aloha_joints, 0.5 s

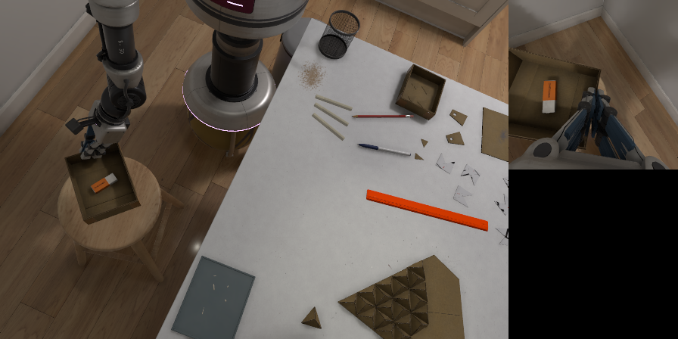R joints 11 90 83 -140 24 -10, 542 -169 645, 36 -34 -87, -68 -73 1, 2. Torso joints 145. Camera 790 243 1521, -40 -2 -92, -38 91 15
[0.193, 1.579, 1.445, -2.438, 0.419, -0.170, 0.02, 0.145]

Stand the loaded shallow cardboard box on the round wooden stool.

[0.244, 1.677, 1.316, -2.471, 0.395, -0.188, 0.00, 0.145]
